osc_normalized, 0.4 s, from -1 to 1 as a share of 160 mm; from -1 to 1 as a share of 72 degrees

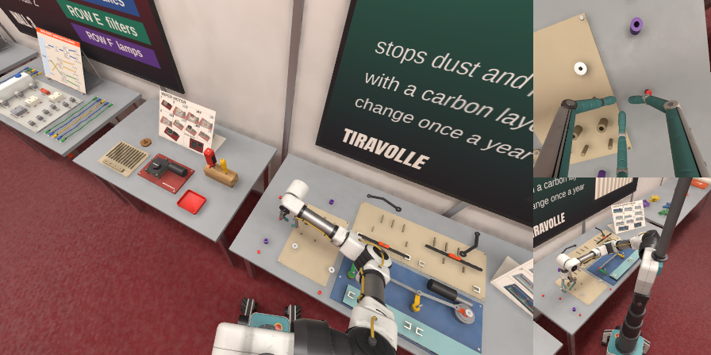R 542 -55 52, -2 0 -100, 93 37 -2, 27, tips 0 -20 199, 17 10 199, -17 10 199. Base. Camera 48 2 1179, 55 8 -83, 13 -99 0

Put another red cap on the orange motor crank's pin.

[0.137, 0.224, -0.075, -0.001, -0.005, 0.027, 0.69, 0.000, 0.000, 0.000, 0.000, 0.000, 0.000, 0.000, 0.000, 0.000, 0.000, 0.000, 0.000]
